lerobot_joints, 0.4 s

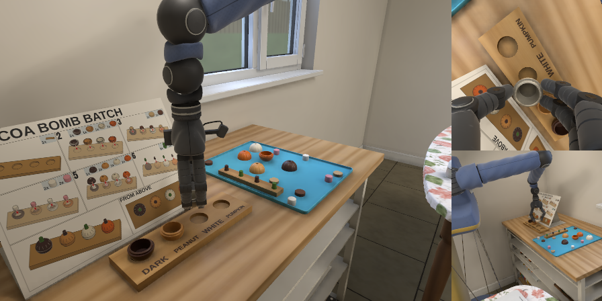R joints 99 0 -114 94 -66 6 29, 675 188 87, 0 -1 -100, -91 42 -1, 44, tips 0 -34 177, 15 32 178, -15 33 178. Torso joints 767. Base. Camera 173 450 415, 76 -54 -37, -58 -81 -1
{"j1.pos": 98.7, "j2.pos": -0.3, "j3.pos": -114.4, "j4.pos": 94.4, "j5.pos": -65.6, "j6.pos": 6.5, "j7.pos": 29.4, "grip.pos": 29, "thumb_x.pos": 0.0, "thumb_y.pos": -33.7, "thumb_z.pos": 176.7, "index_x.pos": 15.2, "index_y.pos": 32.4, "index_z.pos": 178.2, "middle_x.pos": -15.2, "middle_y.pos": 32.7, "middle_z.pos": 178.2, "t1.pos": 767.2, "forward.pos": 0.0, "left.pos": 0.0, "turn_left.pos": 0.0}

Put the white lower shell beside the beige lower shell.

{"j1.pos": 97.5, "j2.pos": 0.2, "j3.pos": -116.0, "j4.pos": 95.1, "j5.pos": -64.0, "j6.pos": 4.8, "j7.pos": 29.4, "grip.pos": 19, "thumb_x.pos": 0.0, "thumb_y.pos": -29.4, "thumb_z.pos": 175.9, "index_x.pos": 15.2, "index_y.pos": 29.6, "index_z.pos": 177.8, "middle_x.pos": -15.2, "middle_y.pos": 29.5, "middle_z.pos": 177.6, "t1.pos": 766.7, "forward.pos": 0.1, "left.pos": 0.1, "turn_left.pos": 0.0}
